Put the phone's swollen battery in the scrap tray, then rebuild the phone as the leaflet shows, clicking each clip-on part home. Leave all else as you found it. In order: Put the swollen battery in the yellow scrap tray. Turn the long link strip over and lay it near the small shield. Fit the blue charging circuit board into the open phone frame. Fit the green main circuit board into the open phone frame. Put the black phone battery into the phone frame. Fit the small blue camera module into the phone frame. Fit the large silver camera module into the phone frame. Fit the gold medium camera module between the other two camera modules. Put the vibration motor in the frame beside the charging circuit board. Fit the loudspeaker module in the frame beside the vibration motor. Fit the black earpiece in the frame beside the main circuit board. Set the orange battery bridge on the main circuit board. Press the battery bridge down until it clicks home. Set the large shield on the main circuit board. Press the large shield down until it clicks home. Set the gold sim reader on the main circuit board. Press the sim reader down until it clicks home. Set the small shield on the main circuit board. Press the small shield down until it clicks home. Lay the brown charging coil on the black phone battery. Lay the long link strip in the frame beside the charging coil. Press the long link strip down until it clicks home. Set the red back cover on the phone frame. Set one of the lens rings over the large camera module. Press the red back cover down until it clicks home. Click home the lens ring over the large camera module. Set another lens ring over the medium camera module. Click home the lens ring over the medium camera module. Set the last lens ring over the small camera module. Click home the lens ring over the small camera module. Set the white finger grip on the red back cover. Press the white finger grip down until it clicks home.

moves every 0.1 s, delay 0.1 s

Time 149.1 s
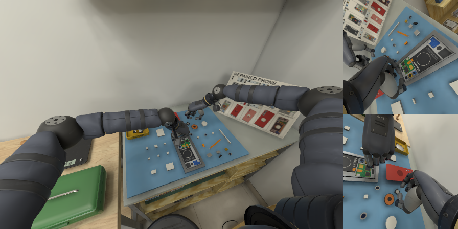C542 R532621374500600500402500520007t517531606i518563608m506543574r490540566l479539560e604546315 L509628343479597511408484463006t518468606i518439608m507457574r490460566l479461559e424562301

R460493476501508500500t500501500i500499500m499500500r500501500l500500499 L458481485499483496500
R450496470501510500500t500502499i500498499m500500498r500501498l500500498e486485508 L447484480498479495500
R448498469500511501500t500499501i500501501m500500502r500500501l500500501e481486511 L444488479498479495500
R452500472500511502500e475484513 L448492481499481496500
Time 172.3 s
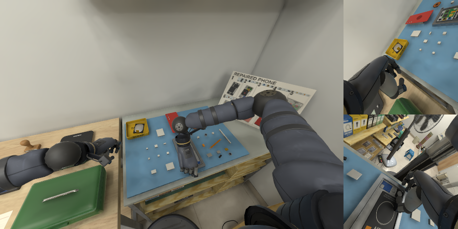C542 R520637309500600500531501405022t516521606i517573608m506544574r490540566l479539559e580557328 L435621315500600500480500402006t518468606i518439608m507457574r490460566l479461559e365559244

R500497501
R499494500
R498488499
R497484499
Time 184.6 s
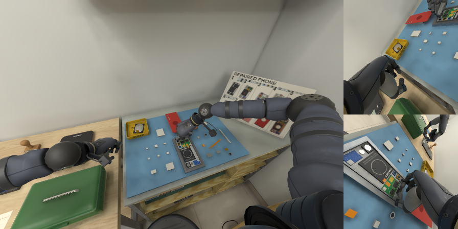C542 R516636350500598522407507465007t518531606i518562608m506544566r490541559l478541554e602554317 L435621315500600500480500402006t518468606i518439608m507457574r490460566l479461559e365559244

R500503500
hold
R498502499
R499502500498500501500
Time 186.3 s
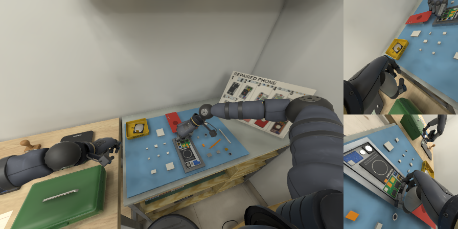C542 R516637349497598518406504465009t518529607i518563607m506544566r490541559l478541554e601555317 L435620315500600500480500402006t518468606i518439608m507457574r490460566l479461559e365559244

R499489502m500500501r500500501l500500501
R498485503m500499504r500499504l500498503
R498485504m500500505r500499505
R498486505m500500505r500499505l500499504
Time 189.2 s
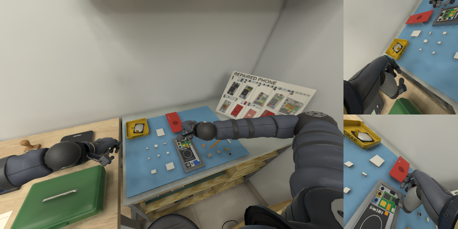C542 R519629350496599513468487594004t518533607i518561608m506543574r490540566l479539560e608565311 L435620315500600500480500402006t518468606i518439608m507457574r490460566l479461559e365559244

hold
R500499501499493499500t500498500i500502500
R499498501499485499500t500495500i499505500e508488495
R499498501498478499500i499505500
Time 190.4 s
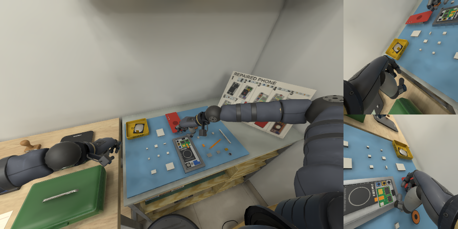C542 R517629351495600502407495537011t518528607i517566608m506543574r490540566l479539560e609551311 L435621315500600500480500402006t518468606i518439608m507457574r490460566l479461559e365559244

R497501501499472498500
R497501500499470498500
R497501500500472499500
R497501500500475499500
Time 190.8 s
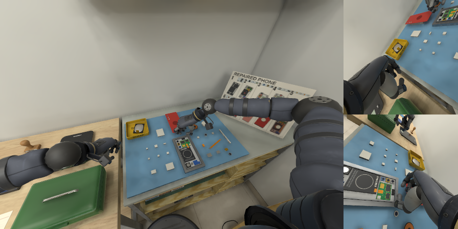C542 R516629351498600499400498497011t518528607i517566608m506543574r490540566l479539560e604554315 L435621315500600500480500402006t518468606i518439608m507457574r490460566l479461559e365559244

R498501500500480498500
R499501500500486498500
R500501500500492499500
R501500500500496500500
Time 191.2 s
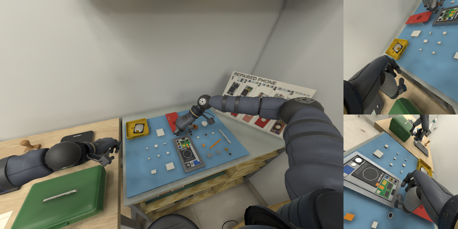C542 R516630351500600499404500471011t518528607i517566608m506543574r490540566l479539560e599558318 L435621315500600500480500402006t518468606i518439608m507457574r490460566l479461559e365559244

R501500500500498500500
hold
hold
R510498495t500505500i501495500
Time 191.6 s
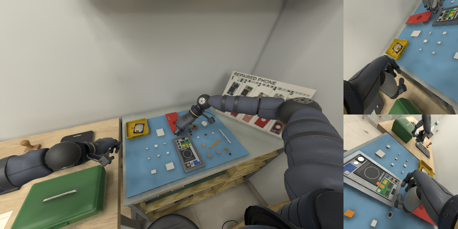C542 R516630352500600499405500468011t518528607i517566608m506543574r490540566l479539560e598558319 L435621315500600500480500402006t518468606i518439608m507457574r490460566l479461559e365559244

R522497490500500501500t500502499i500498499m500500499r500500499l500500499
R534497486500500502500t500503500i500497500m500501500r500500499l501500500
R541499482499499503500t500500499i500499499m500500499e532497473
R541500482t500501499i500497499m500500497r500500498l500500498
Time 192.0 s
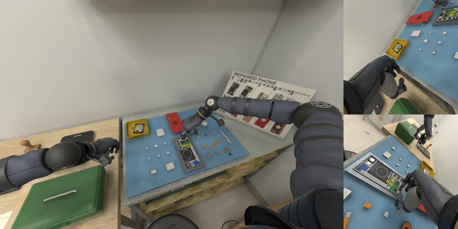C542 R526629347498600499405498468007t518531606i518563608m506544574r490540566l479539559e606558313 L435621315500600500480500402006t518468606i518439608m507457574r490460566l479461559e365559244

R537502484499500502500t500501500i500499500m500500501r500500501l499500500
R528504488499500502500t500501500i500498500m499500500r500500499l500500499
R520505491t500501501i500499501m500500502r500500501l500500501
R512504495t500501500i500498500l501500500
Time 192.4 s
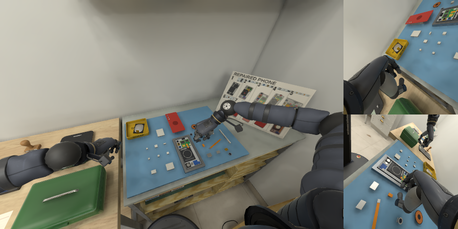C542 R541630341495600498405495468005t518532606i518561607m506543573r490540565l478539559e617558302 L435621315500600500480500402006t518468606i518439608m507457574r490460566l479461559e365559244

R506503498499500500500i500500501r500500501l500500501
R502502499
hold
R500500500
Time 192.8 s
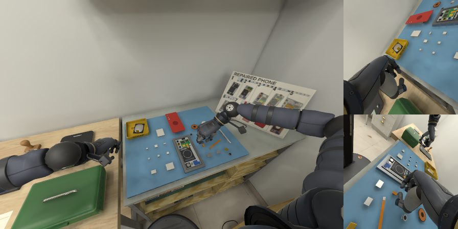C542 R543631340495600498406494468004t518533606i518561608m506543574r490540566l478539560e619558299 L435621315500600500480500402006t518468606i518439608m507457574r490460566l479461559e365559244

Ri500500499l501500500
R500501500
R500506500500499500500
R500512500
R500515500
R500514499
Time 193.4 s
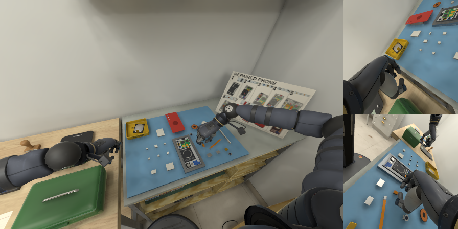C542 R543634340495600497406494467004t518533606i518561607m506543574r490540566l479539560e619559300 L435621315500600500480500402006t518468606i518439608m507457574r490460566l479461559e365559244

R500510499501500500500
R500506499
R500503500
hold
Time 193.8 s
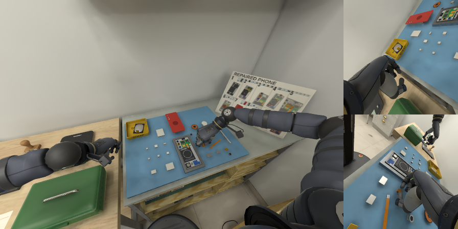C542 R543638340495600498406494467004t518533606i518561607m506543574r490540566l479539560e618561301 L435621315500600500480500402006t518468606i518439608m507457574r490460566l479461559e365559244

hold
Rt500504500i500496500
hold
Ri501495500
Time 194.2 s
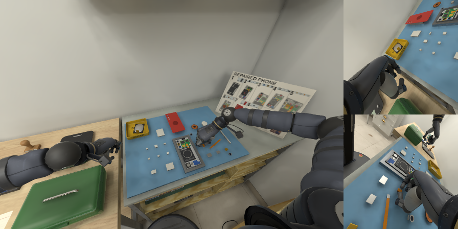C542 R543639340495600498406494467003t518534606i518560608m506543574r490540566l479539560e618561301 L435621315500600500480500402006t518468606i518439608m507457574r490460566l479461559e365559244

Rt500502500i501495500
Rt500498500i500499500
Rt500501498i500498498m500500498r500500498l500500498
Rm500500497r500500497
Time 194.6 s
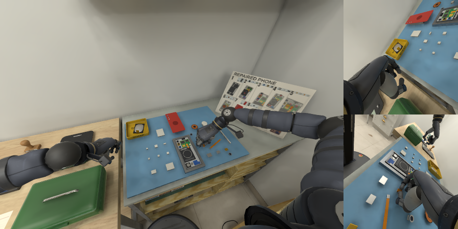C542 R543638340495600498406494467000t517535606i519556608m506543574r490540566l479539560e618561301 L435621315500600500480500402006t518468606i518439608m507457574r490460566l479461559e365559244

Rt500503499i500497499m500500497l500500497
Rm500500497r500500497
R500496500m500500497r500500497l501501498
R500493500m500500497l501501498
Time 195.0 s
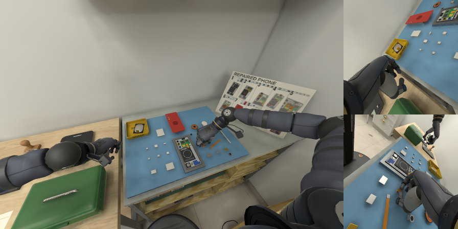C542 R543638340495600498406494467000t517535606i519556608m507544570r490540562l479539556e618561301 L435621315500600500480500402006t518468606i518439608m507457574r490460566l479461559e365559244

R500489500i501497498m500500497r500501498l500501498
R501486500
R501486500
R501488500r500501499l500500499
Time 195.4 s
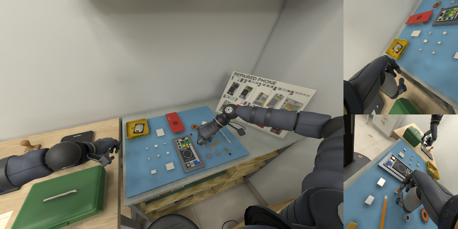C542 R543633340495600498406495467000t517535606i519556608m507544567r490541560l478540554e619559300 L435621315500600500480500402006t518468606i518439608m507457574r490460566l479461559e365559244

R500492500e500494501
R500496500
R500498501
R500499500
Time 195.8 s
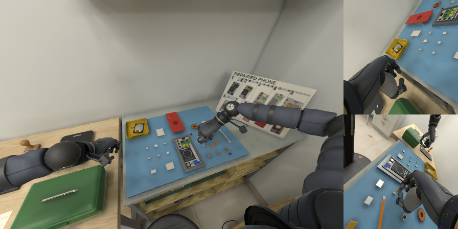C542 R544630340495600498406495467000t517535606i519556608m507544567r490541559l478540554e619557299 L435620315500600500480500402006t518468606i518439608m507457574r490460566l479461559e365559244

hold
hold
R486498500499501500500
R471496500499502499500
R459498500499502498500
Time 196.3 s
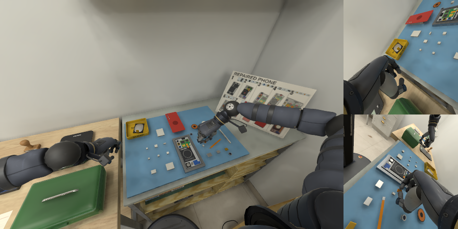C542 R541629340495600498406494467000t517535606i519556608m507544567r490541559l478540553e618557301 L435620315500600500480500402006t518468606i518439608m507457574r490460566l479461559e365559244

R455502500498502498500
R462506499498502498500
R473509500
R485508500500501500500e487501511
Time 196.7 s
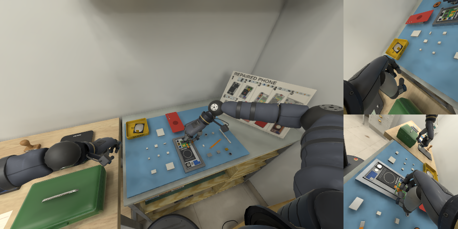C542 R524630340498600495405497470000t517535606i519556608m507544567r490541559l478540553e609558310 L436620315500600500480500402006t518468606i518439608m507457574r490460566l479461559e366559244

R494506500t501504498i500497499
hold
R500501499
hold
